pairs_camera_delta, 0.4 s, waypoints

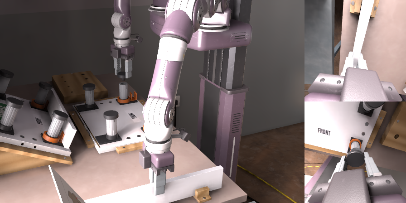R -123 -120 1570, 0 91 41, -78 -26 57, 50. L 13 229 990, -1 92 40, -40 -37 84, 15. Base. Camera 671, 1 -92 -40

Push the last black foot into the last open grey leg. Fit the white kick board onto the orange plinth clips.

R: position x=-2 y=+17 z=+7 rotation rx=-0.1 ry=-0.1 rz=+0.1 grip=-9 | L: position x=+0 y=+2 z=+1 rotation rx=-0.1 ry=-0.2 rz=-0.1 grip=-15 | base forward=+0 left=+0 turn_left=+0.0
